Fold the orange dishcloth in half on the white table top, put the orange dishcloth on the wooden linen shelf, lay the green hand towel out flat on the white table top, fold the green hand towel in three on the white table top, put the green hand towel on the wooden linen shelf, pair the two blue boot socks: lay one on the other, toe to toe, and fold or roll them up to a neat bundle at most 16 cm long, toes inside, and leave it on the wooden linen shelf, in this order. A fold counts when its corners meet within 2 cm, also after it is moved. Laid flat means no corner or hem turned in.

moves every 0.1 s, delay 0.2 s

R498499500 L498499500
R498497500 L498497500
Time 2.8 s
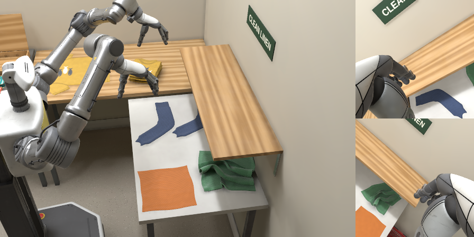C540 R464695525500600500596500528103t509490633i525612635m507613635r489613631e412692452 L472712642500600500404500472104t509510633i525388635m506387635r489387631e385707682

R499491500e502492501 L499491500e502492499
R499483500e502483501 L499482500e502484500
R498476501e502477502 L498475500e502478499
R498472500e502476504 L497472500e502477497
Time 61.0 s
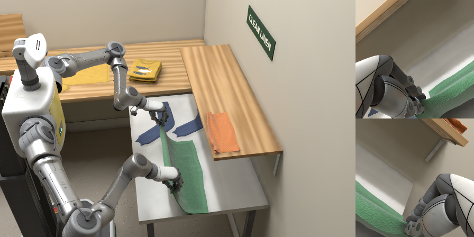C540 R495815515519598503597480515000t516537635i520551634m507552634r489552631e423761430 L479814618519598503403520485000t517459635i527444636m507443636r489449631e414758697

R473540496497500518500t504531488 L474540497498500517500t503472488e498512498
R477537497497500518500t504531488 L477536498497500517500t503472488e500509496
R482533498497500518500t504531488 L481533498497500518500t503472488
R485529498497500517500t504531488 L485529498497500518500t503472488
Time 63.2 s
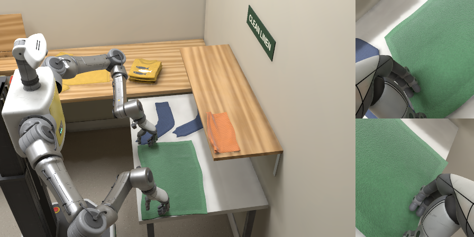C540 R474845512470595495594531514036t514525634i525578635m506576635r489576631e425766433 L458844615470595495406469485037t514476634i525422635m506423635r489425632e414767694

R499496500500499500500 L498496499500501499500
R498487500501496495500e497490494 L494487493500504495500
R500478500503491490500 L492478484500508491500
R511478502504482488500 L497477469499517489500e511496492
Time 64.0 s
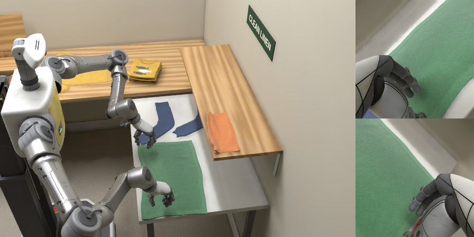C540 R482835513489599495589512544036t514525634i525577635m507576635r489578631e423759430 L458834600485599500402485514036t514475634i525424635m506423635r489423632e419766691

R533488505504469489500 L507487444497530492500e525495470
R532493505503471491500 L508493439497529494500e528494463
R531499505501474494500 L509500435497528496500
R530502504499477496500 L510504432498526498500
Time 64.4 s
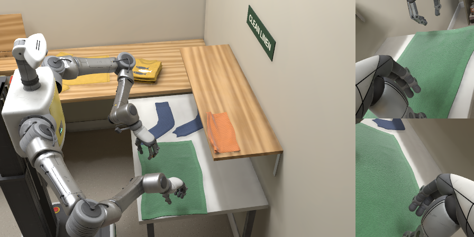C540 R498831516506600499560497580036t514525634i525577635m507577635r489578631e427751431 L462829577498600501416497554036t514475634i525424635m506423635r489423632e429764679

R528504503498479497500 L509506433498525499500
R526504504498480498500 L508507432498525500500e525488440
R524504506498479498500 L508507432498525500500e523481434
R523505506498478498500 L508507432499525499500
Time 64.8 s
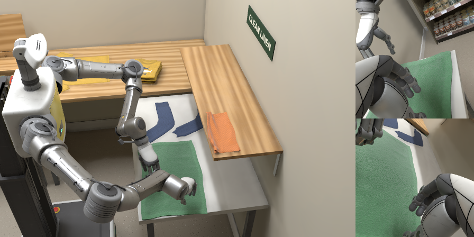C540 R511833517511599502530495595036t514525634i525577635m507576635r489578631e440741440 L467831548500600500443500582036t514475634i525424635m506423635r489423632e441762658

R523506505498479498500 L508506434498524499500
R519505505499483499500 L507504446498519499500
R513503504499488499500 L506502461498514499500
R506500503499494499500 L502500480
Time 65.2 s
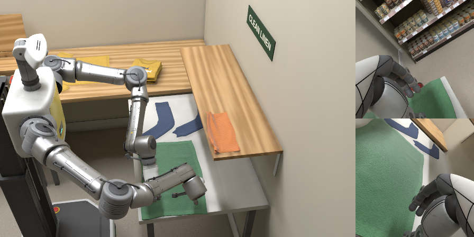C540 R522835519513599504500496600036t514525634i525577635m507576635r489578631e448750451 L471835519500600499475501597036t514475634i525424636m506423635r489423632e450752628

R501498502499498499500 L500498494499502500500
hold
hold
hold
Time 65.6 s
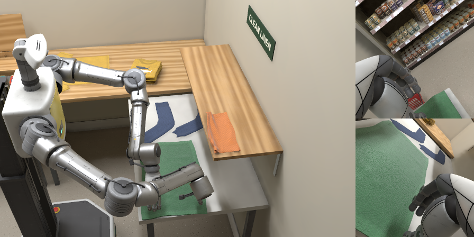C540 R525836520514599504491497600036t514525634i525577635m507576635r489578631e451753456 L472836512500600499485501599036t514475634i525424636m506423635r489423632e450746614

hold
R498499500 L498499501
L497499502
hold
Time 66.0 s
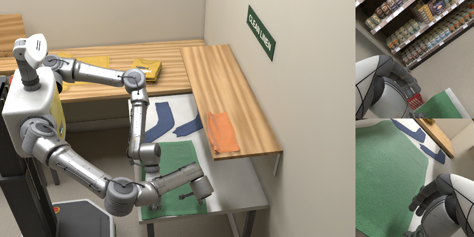C540 R525836520514599504491497600036t514525634i525577635m507576635r489578631e451753456 L472836511500600498485502599036t514475634i525424636m506423635r489423632e450746614

hold
hold
R500510500500500501500 L494511498
R501521498500500502500 L490522496
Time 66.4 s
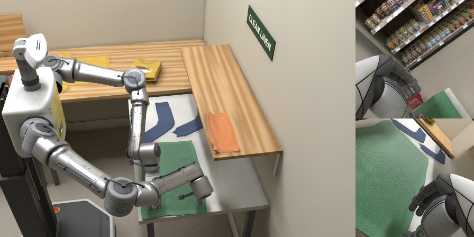C540 R525836520514599504492497600036t514525634i525577635m507576635r489578631e451753456 L472836512500600498484502599036t514475634i525424636m506423635r489423632e450746615

R501527498499500503500 L490527497
R501526499 L493526498e495521493
R500521500 L495522499e495517493
R499514500 L496515500e496512495
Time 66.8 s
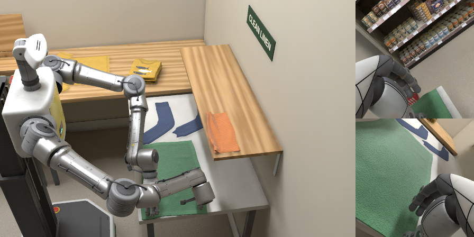C540 R525845519510599503492497600036t514525634i525577635m507576635r489578631e452759460 L469845510500600499484501599036t514475634i525424636m506423635r489423632e449754613

R498507501 L498507501500500499500
hold
hold
R499501500 L499501501
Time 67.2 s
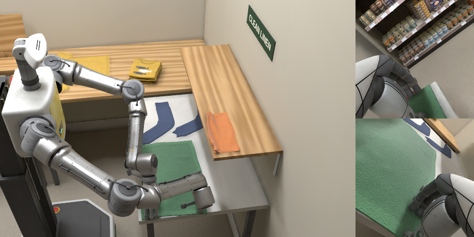C540 R526851519510599503492498600036t514524634i524576635m507576635r489578631e453763463 L468850510500600498485502599036t514475634i525424635m506424635r489423632e447759612

Rt500502500m500499500r500498500 Lt500499501i500502500m500501501r500502500
Rt501505500i500497500m500496500r500495500 Lt501496500i500505500m500504500r500506500
R500501501r500495500 L500501501t501495500m500505500
Rt501505500i500496500m500496500r500495500 Lt501494500i500505500m500505500r500506500
Rt501505500i500496500m500495500r500495500 Li500505500m500505500r500506500
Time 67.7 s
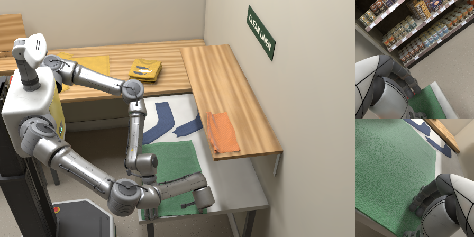C540 R526851519510599503492498600033t514526634i525576635m507574635r489574631e453763463 L468850510500600498484502599032t515474634i525426636m506426635r489426632e447759612

Rt501505500r500495500 Lt501496500i500505500m500504500r500506500
Rt501505500i500496500m500495500r500495500 Lt501495500i500505500m500505500r500506500
Rt501506499i500496500m500495500r500495500 Lt501495500i500505500m500505500r500506500
Rt501507499i500496500m500495500r500495500 Lt501495500i500506500r500506500
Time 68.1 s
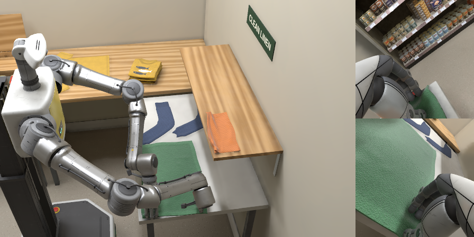C540 R526850519510599503492498600026t515528635i525572635m507569635r489568631e453763463 L469850510500600498485502599022t515470634i525432636m506432635r489433632e447759612

Rt500503499i500496500m500495500r500495500 Lt501495500i500506500m500505500r500506500
Ri500496500m500495500r500494500 Lt501494500i500506500m500504500r500506500
Ri500496500m500495500r500494500 Lt501494500i500506500m500504501r500506500
Ri500496500m500495500r500494500 Lt501494499i500507499m500505500r500506499
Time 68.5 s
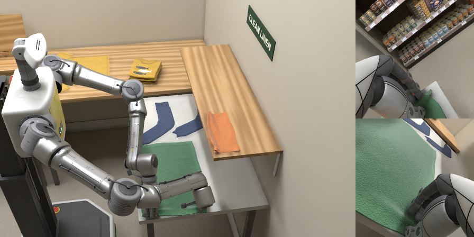C540 R526850519510599503492498600017t516533634i525568635m507564635r489562632e453763463 L469850510500600498485502599012t516465635i525438636m506437635r489441632e447759612

Ri500496500m500495499r500494500 Lt501493500i500507499m500505500r500505499
Ri500496500m500494499r500494500 Lt501493500i500507499m500506500
Ri500496501m500495500 Lt500498499m500506499
Ri500496500m500496500 Li499503499m500506500
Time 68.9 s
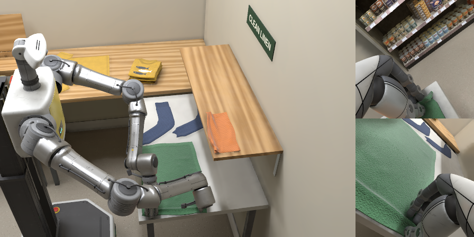C540 R526850519510599503492497600012t516532634i525563635m507558635r489555632e453763463 L469850510501600498484502599004t516463635i526443636m507442636r489447631e447759612

Ri500495500m500495500 Lt502488497i498506498m500503498
R498500499i500493500 L498500501t503477494i497509497m499504498
R497489502500500498500 L498489500t504468489i496514494m499506496
R497477504500500495500i500494499e497484487 L498477498t504468488
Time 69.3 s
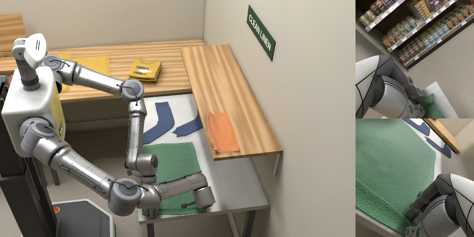C540 R526850519510599504492497600007t516532634i525558636m507552635r489552632e453763463 L469850510501600499485502599002t516464636i525446636m507445636r489448631e447759611

R497469506501500494500t501507499m499498499e497479486 L498469496t504469488i496517493
R495469506501500495500t502517496i498493497m499496498 L498469496t504470488
R497480504501500497500t503525493i497489495m499493497 L498481498t504470488
R498493502t503525491i497488494m500493496 L498493500t504470488
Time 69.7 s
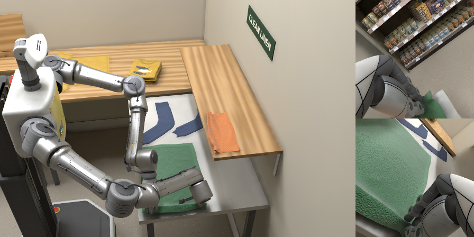C540 R525841521517599504492497600002t516533634i525552635m506551635r489552632e452757458 L469841508501600499485502599001t517461636i519444636m506444636r489448631e449753612

Rt502523492 L499499501t504470488
Rt502523491 Lt504470488
Rt502523492i496488495 Lt504470488
Rt502523492 Lt504470488
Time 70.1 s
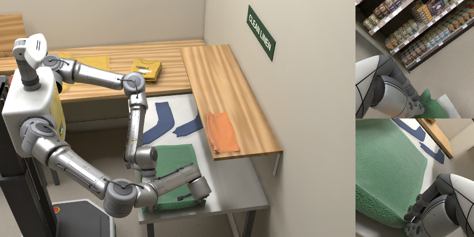C540 R525838521518598505492497600000t516537634i526552635m508552636r489552632e451754455 L469838508500600499485501599000t517461636i518444636m506444636r489448631e449750612

R498498501t502523492i496487495 Lt504470488
R499498501t502524491i496487494 L498499501t504470488
Rt503525491i496486494 Lt504470488
Rt503525491 Lt504470488
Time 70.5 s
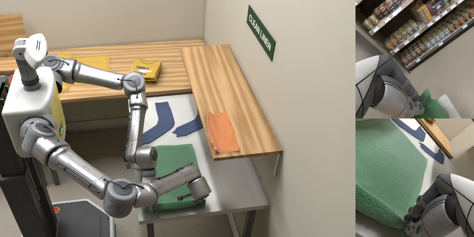C540 R525838521518598505492497600000t516537634i525551635m508552636r489552632e451754455 L469838508500600499485502599000t517461636i518444636m506444636r489448631e449750612

Rt503526491 Lt504470488
Rt503526491 Lt504470488
R499496503500500498500t503526491 L497497503t504470488
R498489509500500495500t503526491 L497490511t504470488
R496481517500500493500t503525491 L496481521t504470488
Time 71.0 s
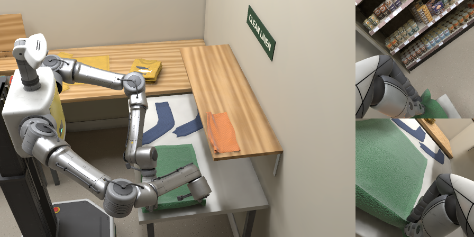C540 R525838521518598505492497600000t516536634i520552635m508552636r489552632e451754455 L469838508500600499485502599000t517461636i518444636m506444636r489448631e449750612

R495473526501500490500t503525491 L495473531499500500500t504470488
R495470533500500489500t503525491e503479499 L495470538497500500500t504470488e502477541
R495475537498501490500t503525491e508477508 L494475544494500500500t504470488e499489554
R495483541496502492500t503525491 L493484548491500500500t504470488
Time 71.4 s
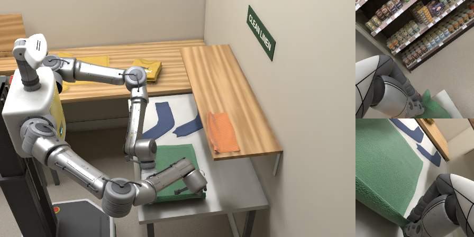C540 R524831528527596506491497600000t516536634i520552635m508552636r489552632e450750453 L468831516501600498484502599000t517461636i518444636m506444636r489448631e451745622

R495495544495502496500t503525491 L493497551489500499500t504470488
R496506543494502499500t503526491 L494508550488501499500t504470488
R497517538493502501500t503526491 L494519545488501499500t504470488
R498523532493502503500t503526491 L494525539489500499500t504470488
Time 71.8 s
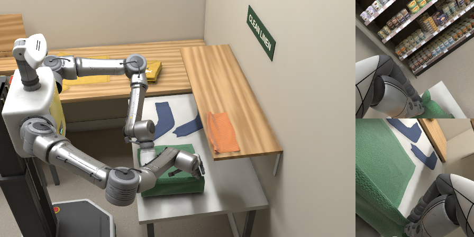C540 R523824544538593500493503600000t516536634i520552635m508552636r489552632e454742459 L466823535503599486484515598000t517460636i518444636m506444636r489448631e447748649

R498525527494502505500t503526491 L494527532491500499500t504470488
R498523522495502505500t503526490 L495527526492500500500t504470488
R499522518495501506500t503526490 L496526521493500500500t504470488
R499522515495501506500t503526490 L497525518494500499500t504470488
